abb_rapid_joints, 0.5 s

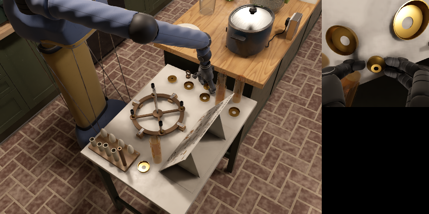R joints 89 1 -127 77 -47 2 30, 800 146 3, 9 11 -99, -76 65 0, 47, tips 0 -36 158, 15 33 158, -15 34 160. Torso joints 836. Base. Camera 1180 -1000 1255, -34 54 -77, 88 46 -7
MoveAbsJ [88.8,0.8,-127.0,77.5,-46.5,2.2,30.1], vmax, fine, tool0;
g_MoveTo 46.8;
Set_thumb [0.0,-35.6,158.5];
Set_index [15.2,33.1,157.7];
Set_middle [-15.2,34.1,160.1];
Set_torso [836.2];
Set_base [0.0,0.0,0.0];

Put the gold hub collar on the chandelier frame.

MoveAbsJ [89.0,1.1,-126.9,78.1,-46.5,1.5,30.3], vmax, fine, tool0;
g_MoveTo 33.2;
Set_thumb [0.0,-27.5,158.5];
Set_index [15.2,28.0,160.2];
Set_middle [-15.2,27.3,160.1];
Set_base [-0.2,0.2,0.0];
